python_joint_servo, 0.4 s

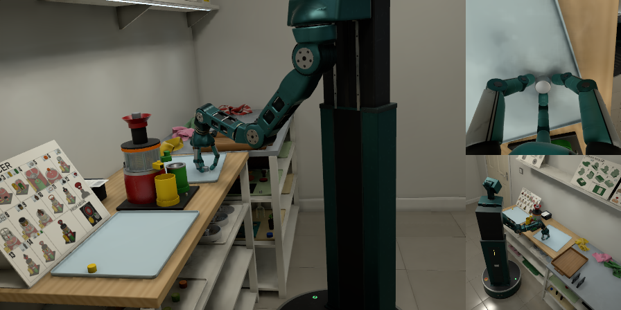R joints 81 36 75 -14 -72 -161, 144 -551 801, -1 -1 -100, 18 98 -1, 33, tips 0 -26 152, 22 12 152, -21 12 153. Torso joints 594. Base. Camera 1124 919 1320, -59 -77 -26, -77 63 -9
arm.servo_j([1.410, 0.628, 1.302, -0.236, -1.264, -2.806])
arm.gripper.move(0.033)
arm.move_thumb(0.000, -0.026, 0.152)
arm.move_index(0.022, 0.012, 0.152)
arm.move_middle(-0.021, 0.012, 0.153)
torso.move(0.594)
base.move(0.000, 0.000, 0.000)

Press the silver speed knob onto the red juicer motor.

arm.gripper.move(0.019)
arm.move_thumb(0.000, -0.019, 0.153)
arm.move_index(0.015, 0.008, 0.152)
arm.move_middle(-0.013, 0.007, 0.153)
base.move(0.000, 0.000, 0.001)
